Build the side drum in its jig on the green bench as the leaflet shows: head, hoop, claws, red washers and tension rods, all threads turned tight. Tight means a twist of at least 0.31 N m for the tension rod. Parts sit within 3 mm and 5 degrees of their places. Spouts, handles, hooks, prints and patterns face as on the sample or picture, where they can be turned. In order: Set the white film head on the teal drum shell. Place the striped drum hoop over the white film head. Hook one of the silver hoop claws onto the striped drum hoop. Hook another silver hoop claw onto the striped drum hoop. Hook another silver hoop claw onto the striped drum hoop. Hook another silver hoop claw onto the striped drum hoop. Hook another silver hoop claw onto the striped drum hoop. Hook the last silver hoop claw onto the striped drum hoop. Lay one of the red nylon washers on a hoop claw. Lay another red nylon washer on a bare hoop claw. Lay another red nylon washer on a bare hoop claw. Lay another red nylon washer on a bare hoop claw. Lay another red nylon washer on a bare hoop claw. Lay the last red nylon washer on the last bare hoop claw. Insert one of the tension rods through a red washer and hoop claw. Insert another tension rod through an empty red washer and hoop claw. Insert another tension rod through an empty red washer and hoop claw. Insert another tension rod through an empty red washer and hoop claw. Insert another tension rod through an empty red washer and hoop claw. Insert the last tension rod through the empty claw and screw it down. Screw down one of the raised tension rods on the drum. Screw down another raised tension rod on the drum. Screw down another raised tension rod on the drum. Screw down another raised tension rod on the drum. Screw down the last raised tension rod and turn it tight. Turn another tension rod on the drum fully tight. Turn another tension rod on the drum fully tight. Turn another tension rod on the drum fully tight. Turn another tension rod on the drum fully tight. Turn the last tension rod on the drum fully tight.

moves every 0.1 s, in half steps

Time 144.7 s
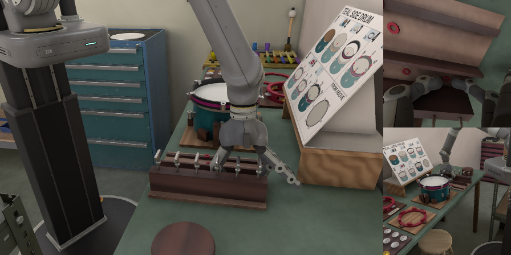C528 R530614390503598480600497499017t500479658i530625657m500519660r470625657e475469434

R500502500
hold
Rt500505500m500495500
hold
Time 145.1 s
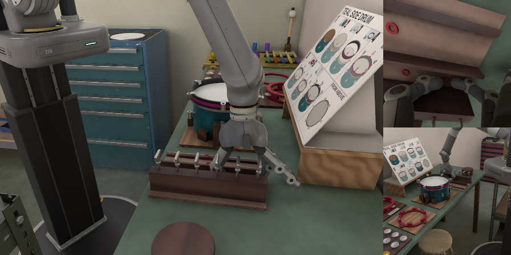C528 R530615390503598480600497499013t500481658i530625657m500517660r470625657e476469434

Rm500495500
Rt500504500m500495500
Rt500503500m500495500
Rt500499499m500498498
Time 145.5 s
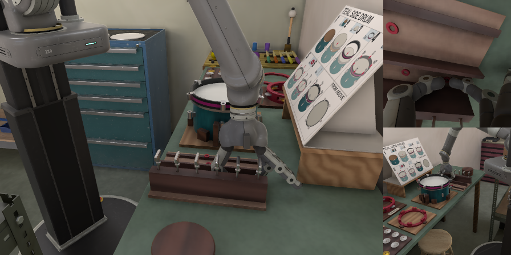C528 R530615390503598480600496499007t500483659i530625657m500514661r470625657e476469434

R500502500t500501498i500497502m500495496r500497503
Ri500493506r500493506
Rt500503499i500493506m500495498r500492507
Ri500492506r500492506
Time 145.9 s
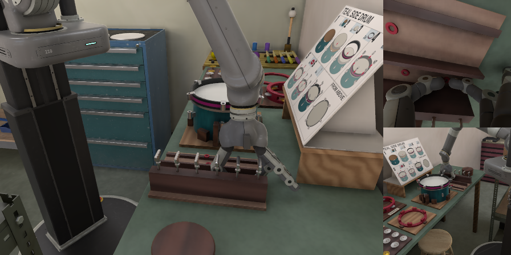C528 R530615390503598480600496499008t500483658i530618663m500513660r470618663e476469434

Ri500492506r500493506
Ri500492506r500494504
Ri500492505r500493505
hold
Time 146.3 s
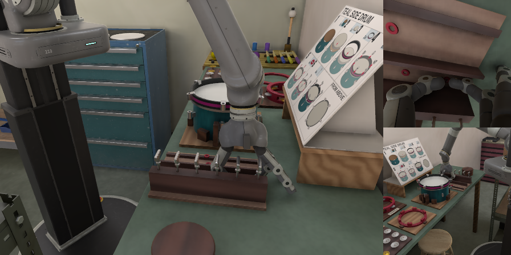C528 R530615390503598480600496499007t500483658i530608670m500514660r470610669e476469434

R500496500i500497502r500495503
R498490499i500495503r500498501
R498478499
R500466500t500503498i500498501m500495497r500498501
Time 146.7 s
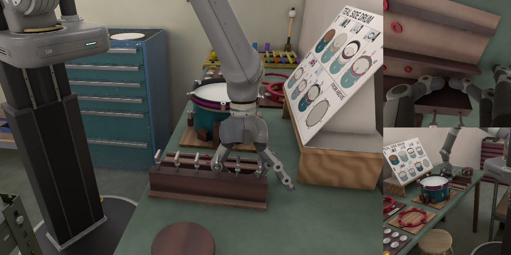C528 R530611390503598480600496499007t500483658i530604672m500513660r470607671e475467434

R500464500i500498501r500497501
R500472500
R500486500i500498501r500497502
R500494500r500496502
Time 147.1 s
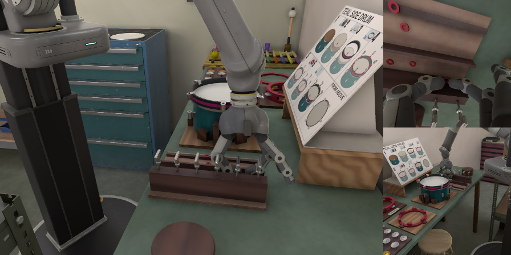C528 R530606390503598480600496499007t500483658i530602673m500513660r470603673e473462435

hold
hold
hold
R490498502
R479492506
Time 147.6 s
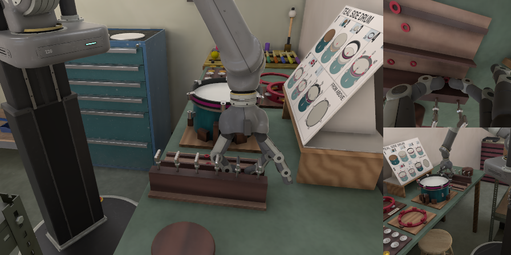C528 R529606390503598480600496499007t500483658i530602673m500513660r470599674e473462435

R472478511500504500500
R472464517500508500500
R479444525499516502500
R490428533499522502500
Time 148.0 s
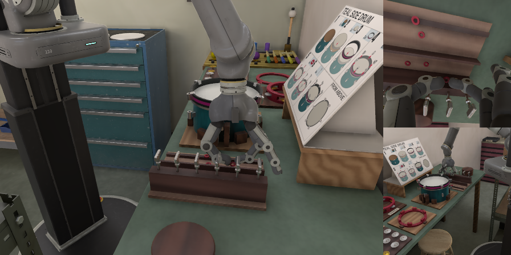C528 R524600393503598480600496494007t500482658i530602673m500513660r470599674e469453440

R508420542499530502500
R522418546500536504500
R534422557499546506500
R542434569497554505500
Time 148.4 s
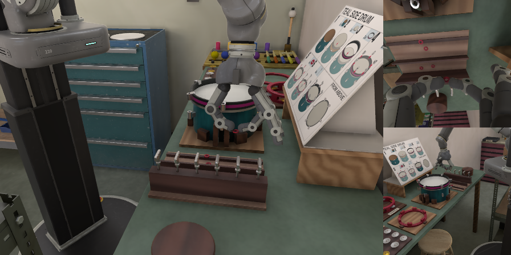C528 R526582402496598480595497470007t500482658i530602673m500513660r470599674e466445452

R549450582497562505500
R553464588498568508500
R554480589500572509500
R556490590501572507500
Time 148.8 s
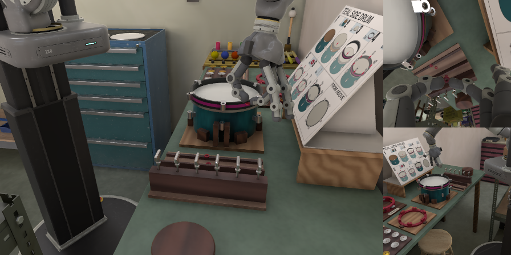C528 R538571423481597485564501423007t500482658i530602673m500513660r470599674e472453464

R556498590502572505500
R551502587502570505500
R544502575502560505500
R535502560503548504500
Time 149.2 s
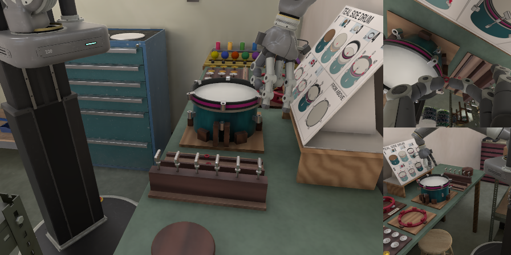C528 R549571442472596498517503401007t500482658i530602673m500513660r470599674e480468468

R523502540504534502500
R514502522502520501500
R506500510503508499500
R501500503503502499500
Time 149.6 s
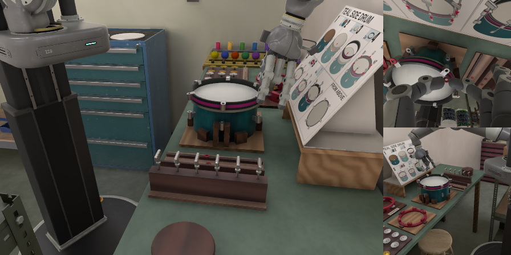C528 R552571449471596504499504400007t500482658i530602673m500513660r470599674e482473468

hold
hold
R501508498
R501518498
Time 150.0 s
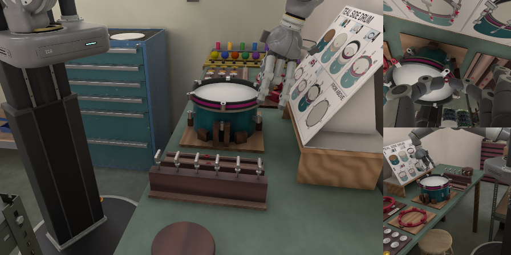C528 R552572449471596505499505400007t500482658i530602673m500513660r470599674e482473468

R498522499
R497522501
R496518503
R497516501
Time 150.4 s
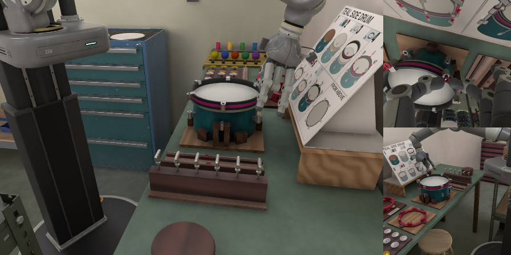C528 R552577449471596505499505400007t500482658i530602673m500513660r470599674e482475468

R499510502
R499506502
R500502500
Ri500499500m500497498
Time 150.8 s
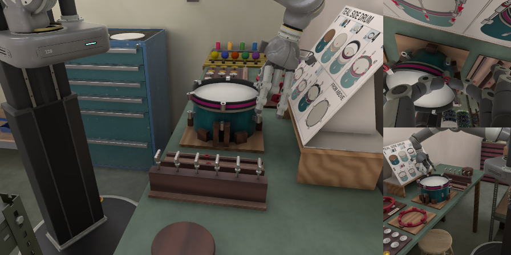C528 R552578449471596505499505400007t500482658i530602673m500513660r470599674e483476468

Rt500501499m500499499
Rt500499500i500501500m500501500
Rt500497500i500501500m500502500
Rt500496500m500504500
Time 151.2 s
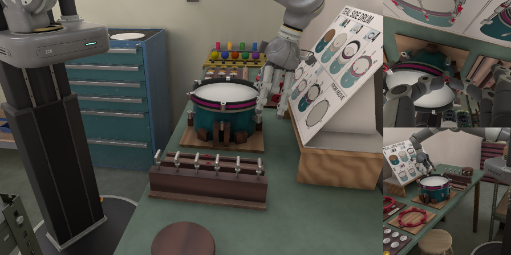C528 R552578449471596505499505400009t500482658i530602673m500514660r470599674e483476468

Ri500509494m500505500r500510494
Ri500514491r500516490
Ri500515490r500516490
Ri500513490r500513491
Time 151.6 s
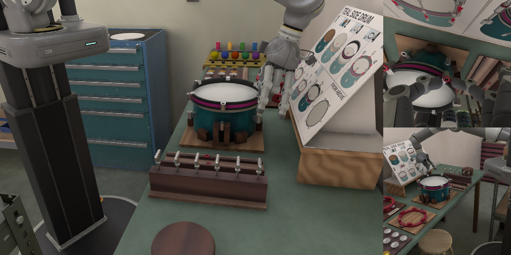C528 R552578449471596505499505400016t500479658i530614665m500519660r470613666e483476468

Ri500509492r500510493
Ri500506495r500508494
Ri500504497
hold
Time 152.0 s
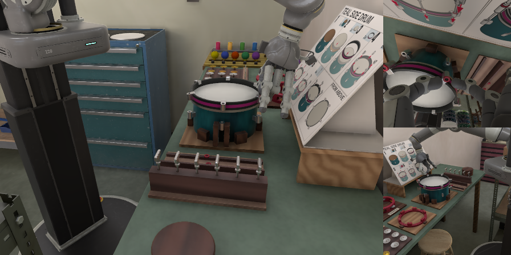C528 R552578449471596505499505400017t500479658i530624657m500519660r470624658e483476468

hold
R500494500r500501499
R498486499
R493480492498492499500e493482510
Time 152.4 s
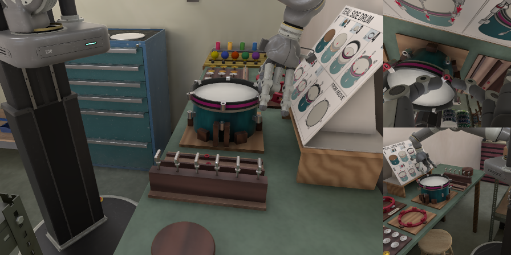C528 R552576449471596505500505400017t500479658i530625657m500519660r470623658e482475468

R485478481498482499500e488472512
R472478466499470497500r500502498e483456507
R458484448497456496500
R447496432495440496500
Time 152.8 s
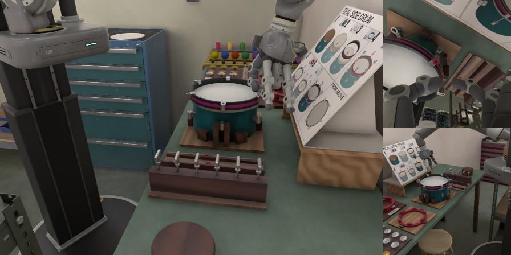C528 R545573439474596495528503404017t500479658i530625657m500519660r470623659e478465470

R438510423495430496500
R435522419498430495500
R437528420498432495500
R439538421498434495500
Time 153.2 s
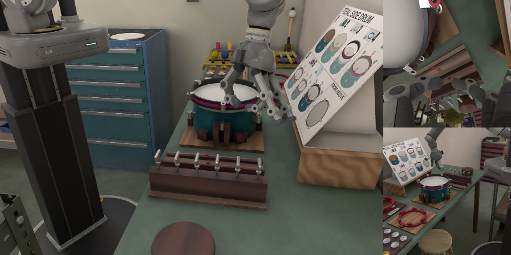C528 R531578421485597482574499432017t500479658i530625657m500519660r470623659e471451466

R439548424499434493500
R441554424499434493500
R443560425501436494500
R447566432503442495500
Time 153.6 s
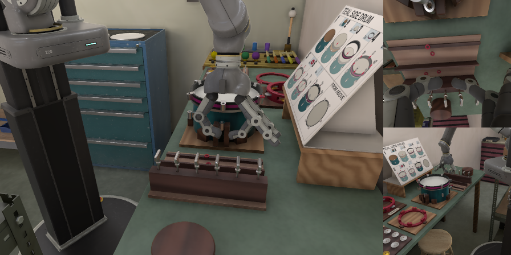C528 R518591404499598479597496477017t500479658i530625657m500519660r470623659e467446453

R452570439503450495500
R465566454502462496500
R476556468502474496500
R487540480501484498500
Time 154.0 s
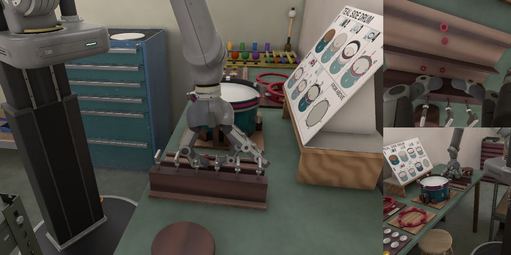C528 R511604396506598481600494502017t500479658i530625657m500519660r470623659e466450437

R492526489501492498500
R495512496
hold
hold
R497504501
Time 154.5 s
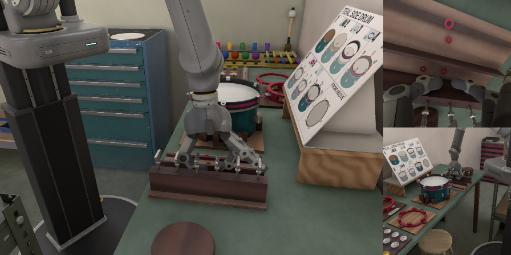C528 R510607394508598482600493506017t500479658i530625657m500519660r470623659e466453434

R496510500
R496516500
R495522497
R496524498
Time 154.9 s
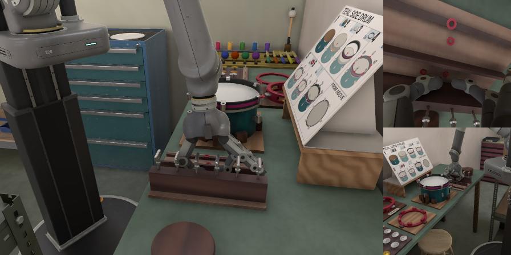C528 R510610394508598482600493506017t500479658i530625657m500519660r470623659e468455433

R498522499
R500516500
R499510502
R500504500
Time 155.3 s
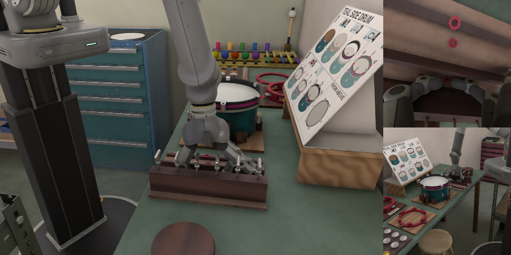C528 R509615394508598482600493506017t500479658i530625657m500519660r470623659e469458433

R500502500
Rt500504500m500496500r500502498
Rt500505500m500495500
Rm500495500
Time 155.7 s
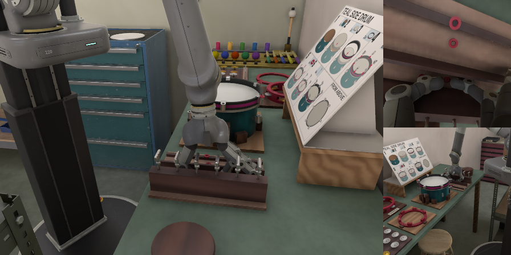C528 R509615394508598482600493506010t500482657i530625657m500515660r470622659e469458432

Rt500504501m500495500
Rm500495500
Rt500498501m500499500
Rt500500499i500499501m500496497r500502498
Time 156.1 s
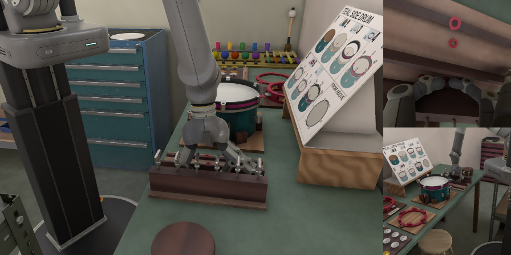C528 R509615394508598482600493506006t500484658i530625657m500513661r470622660e469458432

Rt500501498i500495504m500495496r500497502
Ri500492507r500494505
Rt500503499i500492506m500495498r500494505
Ri500492506r500497503
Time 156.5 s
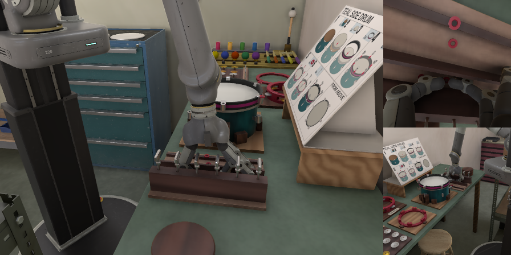C528 R509615394508598482600493506007t500483657i530616664m500513660r470614666e469458432

Ri500493505r500497502
Ri500492505
Ri500492505r500496502
R500500500i500492505r500496502
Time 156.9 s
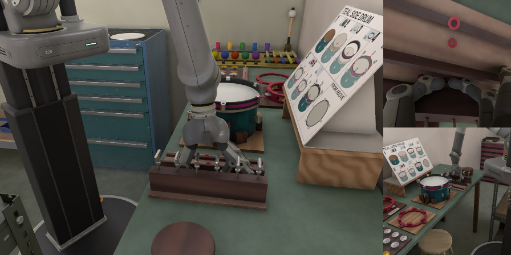C528 R509615394508598482600492506007t500483658i530613666m500513660r470611668e469458432

R498494499i500492505r500496503
R498486499i500492505r500494503
R500472500i500492505r500495503
R500464500i500494504r500499501
